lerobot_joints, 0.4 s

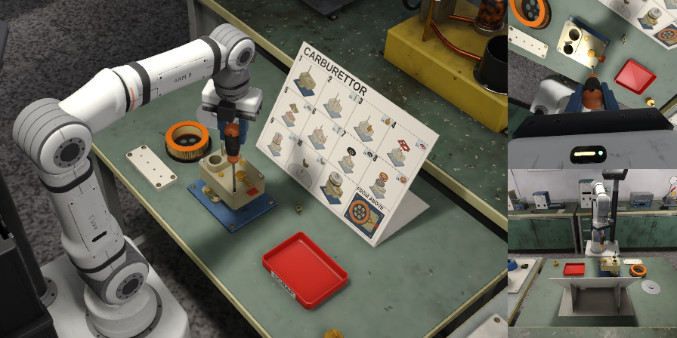R joints -7 -11 110 0 81 -30, 385 40 278, -1 0 -100, 60 -80 0, 31. Torso joints 352. Base. Camera -184 -829 1292, 40 55 -73, 81 -58 0
{"j1.pos": -7.1, "j2.pos": -11.3, "j3.pos": 110.3, "j4.pos": 0.0, "j5.pos": 81.4, "j6.pos": -29.6, "grip.pos": 28, "t1.pos": 351.8, "forward.pos": 0.0, "left.pos": 0.0, "turn_left.pos": 0.0}

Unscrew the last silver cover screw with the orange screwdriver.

{"j1.pos": -7.3, "j2.pos": -11.5, "j3.pos": 110.8, "j4.pos": -0.1, "j5.pos": 81.4, "j6.pos": -86.0, "grip.pos": 0, "t1.pos": 351.6, "forward.pos": 0.1, "left.pos": 0.0, "turn_left.pos": 0.0}
